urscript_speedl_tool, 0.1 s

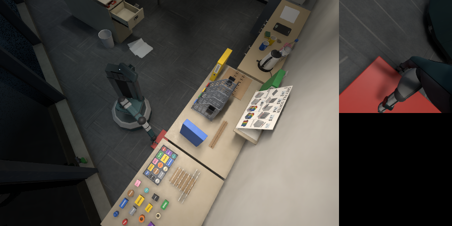R -136 2216 415, 46 83 -32, -67 56 48, 92, tips 15 -12 123, 22 95 127, 4 95 126. Base. Camera 2286, 3 93 36, 100 -3 0

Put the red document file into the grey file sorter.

speedl(in_tool([0.004, 0.004, -0.008, 0.00, 0.00, 0.00]), a=5)
rq_move(21)
set_thumb([0.000, 0.000, 0.000])
set_index([0.000, 0.000, 0.000])
set_middle([0.000, 0.000, 0.000])
set_base([0.000, 0.000, 0.00])
